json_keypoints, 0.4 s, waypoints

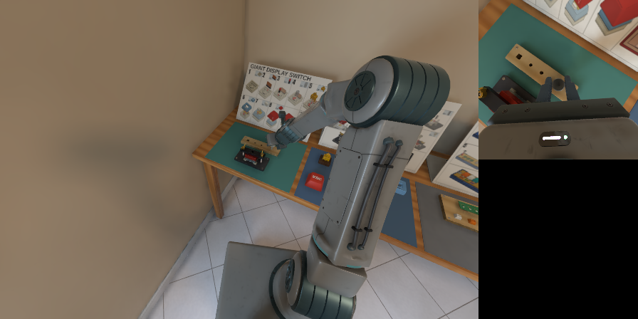R 619 79 52, 54 20 -82, 34 -94 -1, 25. Base. Camera 1 160 636, 64 8 -76, 13 -99 0
{"arm": {"points": [553.8, 54.7, 149.6, 611.1, 100.1, 51.7, 626.3, 57.6, 51.3]}, "base": [0.0, 0.0, 0.000]}

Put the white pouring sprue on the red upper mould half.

{"arm": {"points": [525.8, 90.0, 200.3, 584.3, 132.5, 102.5, 597.4, 95.6, 102.1]}}
